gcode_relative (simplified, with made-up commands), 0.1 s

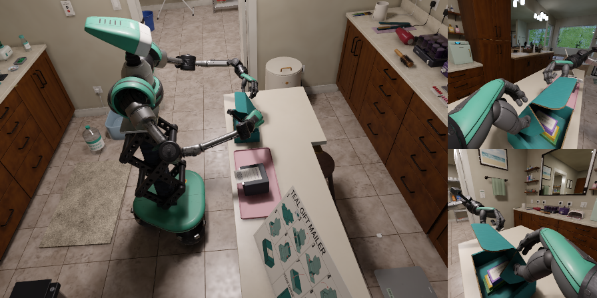R 557 -176 1033, -11 71 -69, 81 47 36, 25, tips 15 26 125, 24 67 125, 7 67 125, -10 40 66, -21 39 59. L 570 15 1038, -21 -70 -68, -79 53 -30, 27, tips 13 -25 124, 23 -67 126, 6 -67 126, -10 -40 66, -22 -39 60. Base. Camera 419 -1416 2007, -1 73 -68, 99 -7 -8

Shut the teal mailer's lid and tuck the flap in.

T1 G91 G1 X0.0 Y0.0 Z0.0 A0.1 B-0.1 C-0.1 S24.2
T2 G91 G1 X-0.7 Y-0.1 Z-0.7 A-0.1 B-0.4 C0.0 S22.8
